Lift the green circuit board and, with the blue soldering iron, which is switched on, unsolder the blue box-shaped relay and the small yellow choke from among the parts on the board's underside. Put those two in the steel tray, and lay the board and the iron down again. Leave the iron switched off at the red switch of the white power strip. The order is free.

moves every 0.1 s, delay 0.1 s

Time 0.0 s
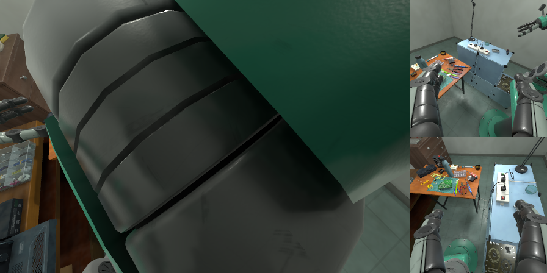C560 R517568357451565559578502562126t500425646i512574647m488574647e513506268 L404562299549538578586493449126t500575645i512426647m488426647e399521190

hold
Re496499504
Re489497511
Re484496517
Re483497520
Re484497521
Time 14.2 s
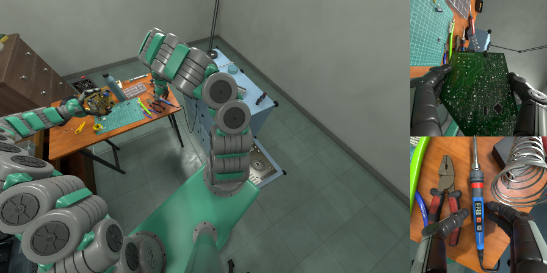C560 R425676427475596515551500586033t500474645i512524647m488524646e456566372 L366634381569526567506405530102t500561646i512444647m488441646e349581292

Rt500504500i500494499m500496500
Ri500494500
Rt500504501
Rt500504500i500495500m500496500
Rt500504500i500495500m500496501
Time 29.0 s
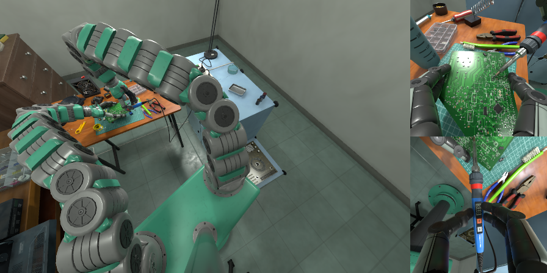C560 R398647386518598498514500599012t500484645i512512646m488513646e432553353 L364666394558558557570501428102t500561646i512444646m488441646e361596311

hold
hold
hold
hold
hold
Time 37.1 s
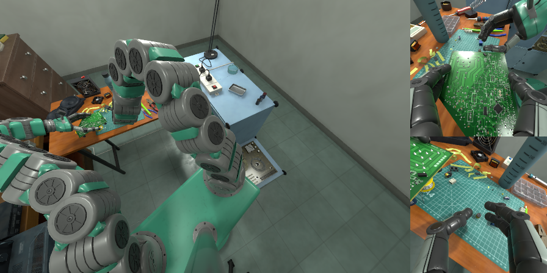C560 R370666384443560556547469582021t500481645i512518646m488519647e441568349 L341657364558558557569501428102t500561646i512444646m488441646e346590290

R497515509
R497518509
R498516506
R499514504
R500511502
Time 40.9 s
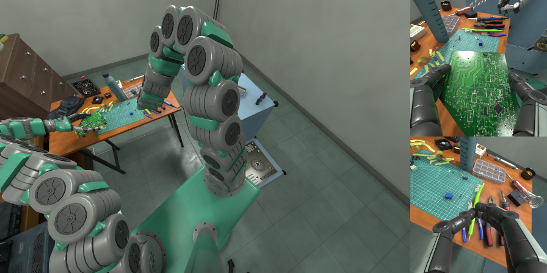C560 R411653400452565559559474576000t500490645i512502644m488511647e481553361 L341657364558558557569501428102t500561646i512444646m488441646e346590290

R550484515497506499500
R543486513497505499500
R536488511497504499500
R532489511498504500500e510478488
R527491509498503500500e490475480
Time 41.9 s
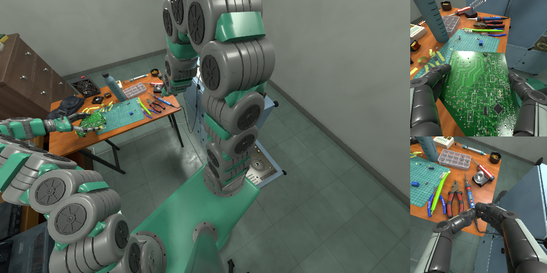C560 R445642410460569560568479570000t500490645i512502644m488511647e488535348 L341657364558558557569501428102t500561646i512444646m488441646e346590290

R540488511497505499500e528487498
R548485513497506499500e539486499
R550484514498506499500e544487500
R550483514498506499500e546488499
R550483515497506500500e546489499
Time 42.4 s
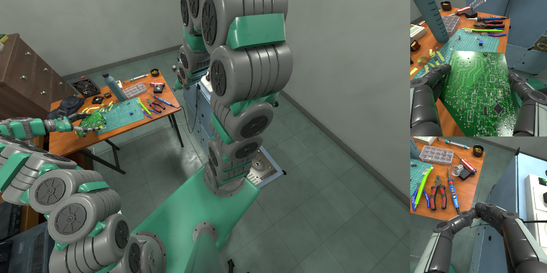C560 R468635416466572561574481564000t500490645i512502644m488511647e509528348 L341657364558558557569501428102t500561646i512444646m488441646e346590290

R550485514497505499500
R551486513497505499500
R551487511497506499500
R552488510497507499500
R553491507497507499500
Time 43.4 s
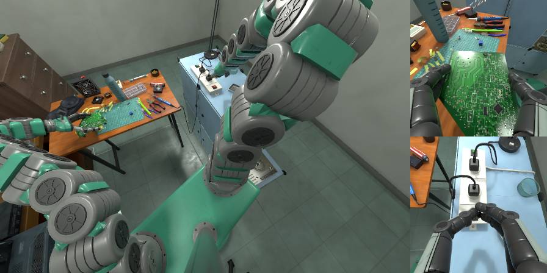C560 R523626423481579558588487546000t500490645i512502644m488511647e550525341 L341657364558558557569501428102t500561646i512444646m488441646e346590290

R553505494496510498500
R553506493496509498500
R545510494496508499500
R534515495496506499500
R519517497498504499500
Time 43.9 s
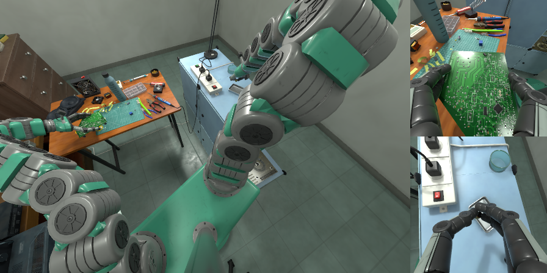C560 R549630420490583554593489534000t500490645i512502644m488511647e561526339 L341657364558558557569501428102t500561646i512444646m488441646e346590290

R507516499
R501511500t500507497m500488495
hold
hold
hold
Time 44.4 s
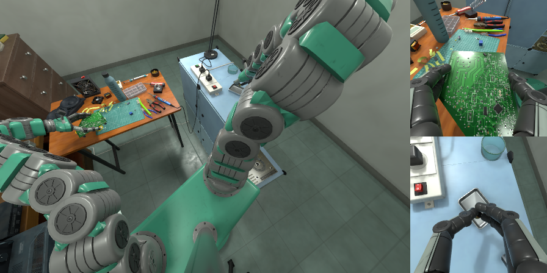C560 R553635419492584554594488532000t500490645i512502644m488511647e561529341 L341657364558558557569501428102t500561646i512444646m488441646e346590290

hold
R501508503
R503516505
R504521506
R504521506
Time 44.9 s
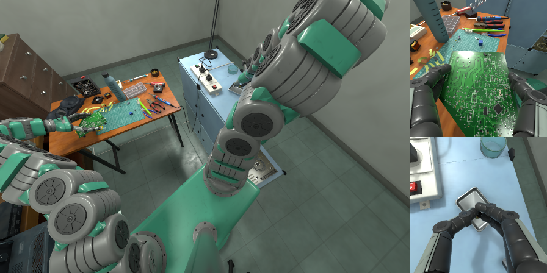C560 R554641421492584554594488532000t500490645i512502644m488511647e563532345 L341657364558558557569501428102t500561646i512444646m488441646e346590290

R502519504
R501515502
R501512501
R501509501
R500505500
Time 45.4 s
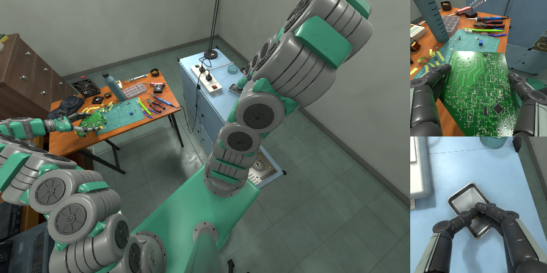C560 R554649422492584554594488532000t500490645i512502644m488511647e564537351 L341657364558558557569501428102t500561646i512444646m488441646e346590290

Rt500506498m500491497
R500501500t500502499m500497499
Rt500499500i500501500m500501500
Rt500499500i500502500m500501500
Rt500498499i500503500m500502499
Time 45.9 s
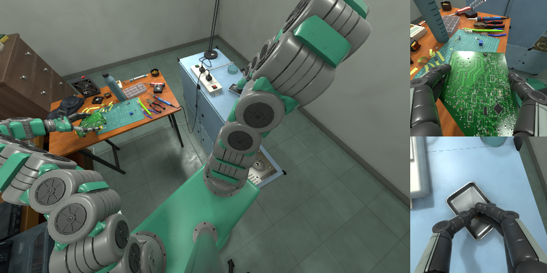C560 R554649422493584554594488531002t500489645i512502644m488512647e564537351 L341657364558558557569501428102t500561646i512444646m488441646e346590290

Rt500498499i500503500m500502499
Rt500494500i500508501m500505500
Rt500494501i500511502m500505500
Rt500496501i500510502m500503500
Ri500507502
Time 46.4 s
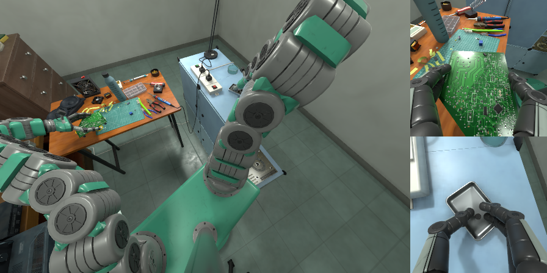C560 R554649422493584554594488531015t500483645i512512645m488517647e564537351 L341657364558558557569501428102t500561646i512444646m488441646e346590290

Ri500504501 Lt500467499i500520501
hold
hold
R500489499i500501500
R500478498t500497500i500504500m500503500
R496471498500499500500t500494500i500506500m500505500
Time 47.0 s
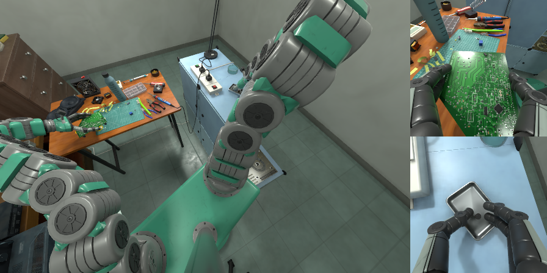C560 R554646422493584554594488531018t500482645i512516646m488517646e563535348 L341657364558558557569501428102t500562645i512445647m488442647e346590290

R489470499
R475474502501496501500
R462479506503494501500
R453482508504493501500
R450483508504492501500
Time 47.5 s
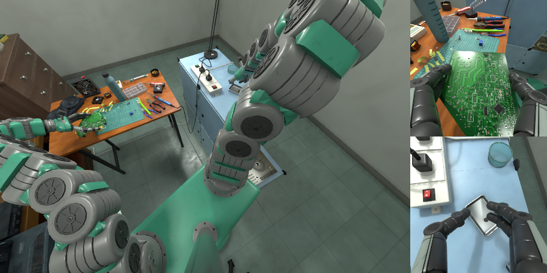C560 R542633423489583555592488537029t500476645i512522646m488522647e554527344 L341657364558558557569501428102t500562645i512445647m488442647e346590290

R450484509504492502500
R450485508504492502500
R448488506504492502500
R447491503504492502500
R447495499503492502500
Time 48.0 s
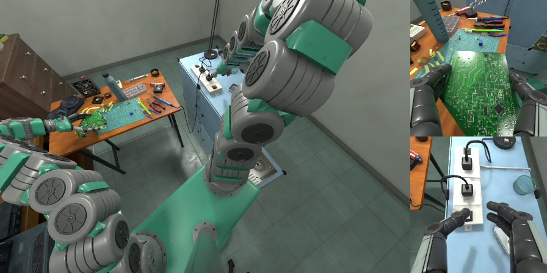C560 R515625427480578559587486548029t500476645i512522646m488522647e541524345 L341657364558559557569501428102t500562645i512445647m488442647e346590290

R447498496503493501500
R447502494503493501500
R448505492504494502500
R449509488503494502500
R449513485503494502500e462506502
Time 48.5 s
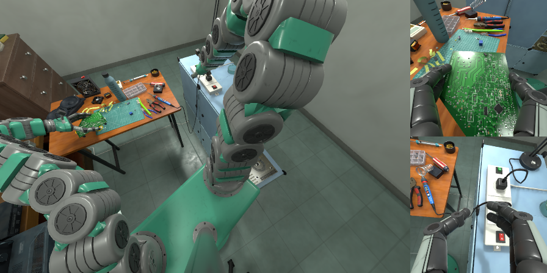C560 R487626424472575560581485557029t500476645i512522646m488522647e523524347 L341657364558559557569501428102t500562645i512445647m488442647e346590290

R450515484503494501500
R450516483503494501500
R451515484502494502500
R451515484502494502500
R451516483503494501500
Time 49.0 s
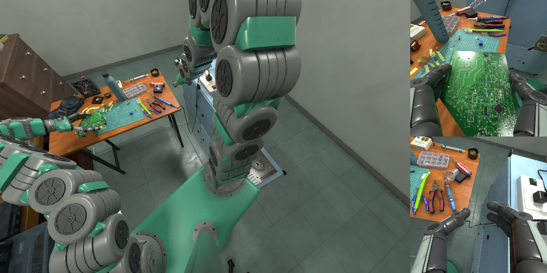C560 R461633416464571560575484564029t500476645i512522646m488522647e500529347 L341657364558559557569501428102t500562645i512445647m488442647e346590290

R451516483503494501500
R451515483503494501500
R452516483502494501500e455516492
R451516483503494502500
R451515483503495502500
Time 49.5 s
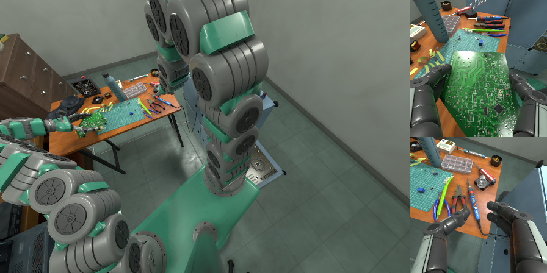C560 R435641407457568559568481571029t500476645i512522646m488522647e475537343 L341657364558559557569501428102t500562645i512445647m488442647e346590290

R451515483503495501500
R451515484503494501500
R451515484503494501500
R451514484503494502500
R451515484502494502500e462521485
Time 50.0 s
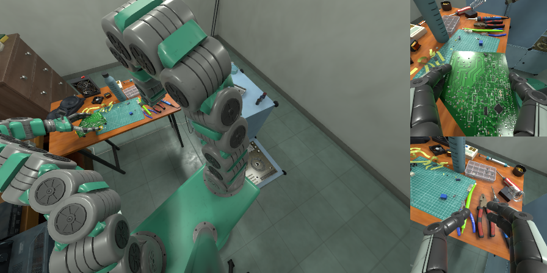C560 R408649399450564559561478576029t500476645i512522646m488522647e453547336 L341657364558559557569501428102t500562645i512445647m488442647e346590290

R452515484502494501500e462522483
R452515484503494501500e464522483
R454516486503495501500e467523487
R464519493502496501500e474524495
R477523500e480525504
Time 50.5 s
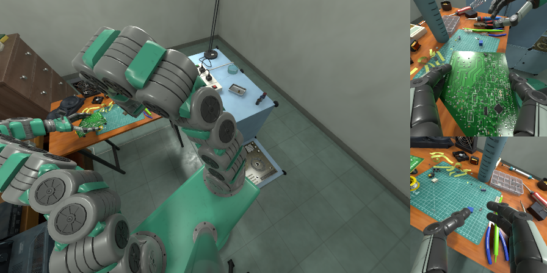C560 R383657391444561556554475581029t500476645i512522646m488522647e434559328 L341657364558559557569501428102t500562645i512445647m488442647e346590290

R489522505
R495515506
hold
R501503502
hold
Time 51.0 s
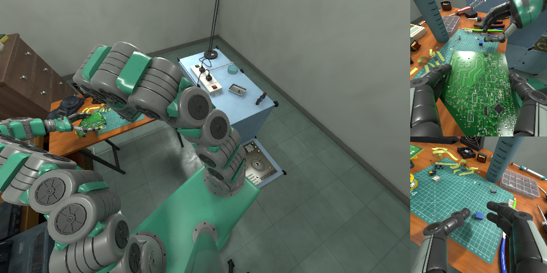C560 R379665392443560556553475581029t500476645i512522646m488522647e430565331 L341657364558558557569501428102t500562645i512445647m488442647e346590290

hold
hold
R498508504
R497515508
R498518508
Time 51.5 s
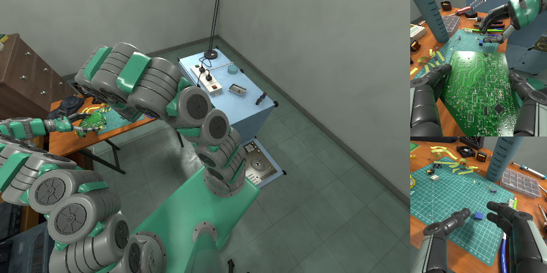C560 R378669394443561556553476581029t500476645i512522646m488522647e429568333 L341657364558558557569501428102t500562645i512445647m488442647e346590290

R499516506
R499514504
R500511502
R500506501
hold
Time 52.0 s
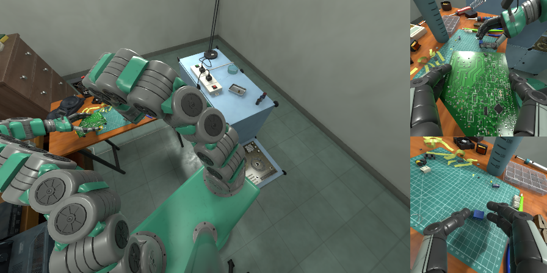C560 R378675396443560556553476581029t500476645i512522646m488522647e428574337 L341657364558559557569501428102t500562645i512445647m488442647e346590290

hold
Rt500505500i500495500m500495500
hold
Rt500505500m500495500
Rt500505500i500495500m500495500
Rt500505500i500495500m500495500
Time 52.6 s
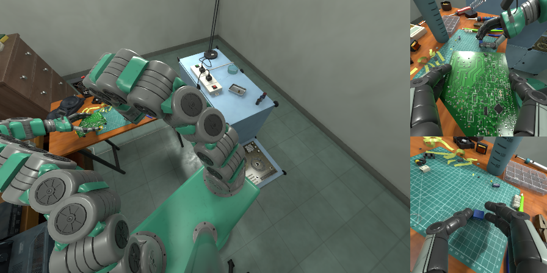C560 R378675396443560556553476581019t500481645i512518646m488517647e428574337 L341657364558558557569501428102t500562645i512445647m488442647e346590290

Rt500505500i500495500m500495500
Rt500499500i500495500m500499500
Rt500499500i500495500
R500501500i500495500m500500499
Ri500495500
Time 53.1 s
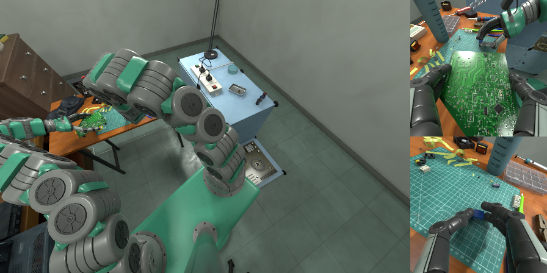C560 R378675396443560556553476581013t500483646i512511647m488516647e428574337 L341657364558558557569501428102t500562645i512445647m488442647e346590290

Ri500495500
Rt500503499i500499499m500498499
Rt500508497i500497498m500494498
Rt500512495i500494496m500491497
Rt500512495i500493497m500489497
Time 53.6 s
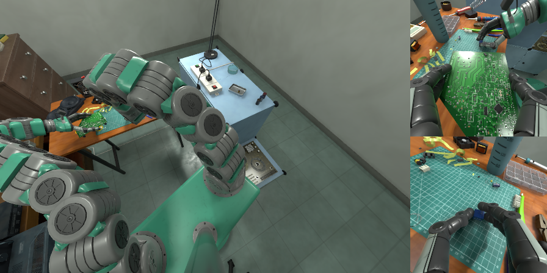C560 R378675396443560556553476581008t500485645i512506645m488516646e428574337 L341657364558558557569501428102t500562645i512445647m488442647e346590290

Rm500488496
Rm500487495
Rt500508497m500485494
hold
R501494500 Lt500465500i500518500m500532501
